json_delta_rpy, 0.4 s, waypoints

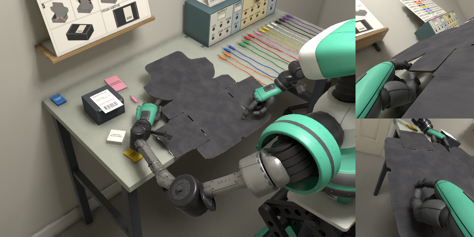R 374 -135 843, -5 19 -98, 60 79 13, 0, tips 33 78 94, 29 115 119, 5 40 64, -10 37 59, -22 37 55. L 649 152 840, 33 -54 -77, -52 58 -63, 0, tips 33 -78 95, 29 -110 122, 5 -40 64, -10 -38 59, -22 -37 55. Base. Camera -210 848 1862, 53 -50 -68, -69 -73 0

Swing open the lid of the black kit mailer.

{"right": {"position": {"x": 25.1, "y": 25.0, "z": 25.5}, "rotation": {"roll": 3.1, "pitch": 2.9, "yaw": -1.1}, "thumb": {"thumb_x": 0.1, "thumb_y": 0.5, "thumb_z": 0.2}, "index": {"index_x": -0.2, "index_y": -4.6, "index_z": 1.2}, "middle": {"middle_x": 0.0, "middle_y": -0.3, "middle_z": -0.2}, "ring": {"ring_x": -0.1, "ring_y": 0.0, "ring_z": -0.1}, "little": {"little_x": 0.4, "little_y": -0.2, "little_z": 0.4}}, "left": {"position": {"x": 0.2, "y": -1.7, "z": 0.4}, "rotation": {"roll": 0.2, "pitch": -0.2, "yaw": 0.1}, "thumb": {"thumb_x": -0.2, "thumb_y": -0.5, "thumb_z": 0.1}, "index": {"index_x": -0.1, "index_y": 0.7, "index_z": 0.0}, "middle": {"middle_x": 0.0, "middle_y": 0.0, "middle_z": -0.3}, "ring": {"ring_x": 0.0, "ring_y": -0.3, "ring_z": -0.2}, "little": {"little_x": 0.3, "little_y": 0.2, "little_z": 0.5}}}
